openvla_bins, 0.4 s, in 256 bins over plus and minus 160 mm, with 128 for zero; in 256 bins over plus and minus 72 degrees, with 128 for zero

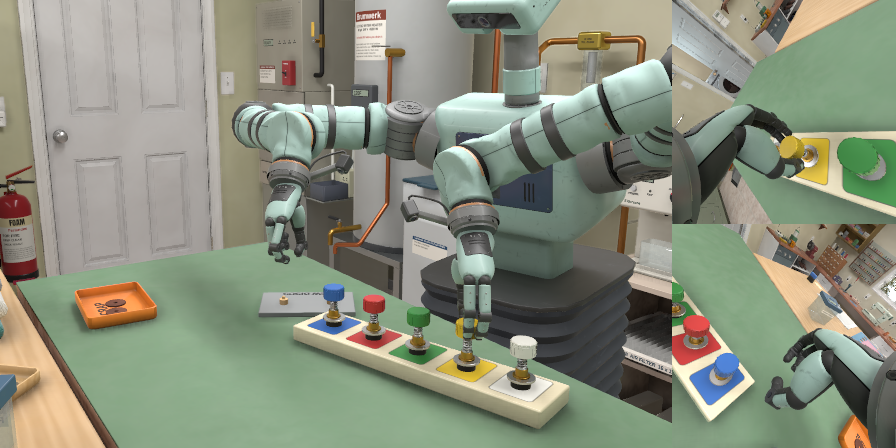R -64 55 983, 16 97 16, -43 21 -88, 15, tips 14 20 91, 14 59 92, 5 37 62. L 166 125 837, -1 97 23, -6 -23 97, 34, tips 13 -16 104, 20 -62 105, 6 -62 105. Base. Camera 1263, 0 -97 -23

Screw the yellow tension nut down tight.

128 128 128 128 128 128 49 128 128 128 128 128 128 128 128 128 128 128 128 128 69 113 93 128 126 128 128 132 128 128 131 128 128 128 128
